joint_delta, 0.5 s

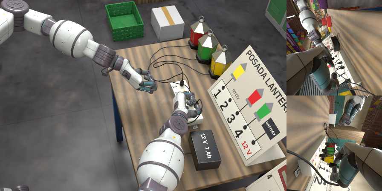R joints 98 31 -88 83 9 -8 3, 956 36 118, 90 13 -41, -5 98 20, 1, tips 24 42 133, 27 71 136, 9 56 78. L joints 94 62 -85 108 36 -11 -33, 826 208 125, 91 0 -41, -1 100 -2, 12, tips 24 -36 133, 26 -81 135, 9 -54 93. Torso joints 451. Base. Camera 438 -676 1164, 23 60 -76, 94 -34 1

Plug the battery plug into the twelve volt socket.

R523497462474484557474499t501507497i502492496m500500500 L501500499500501501500499t500501500i500500500m500500500 B500500500
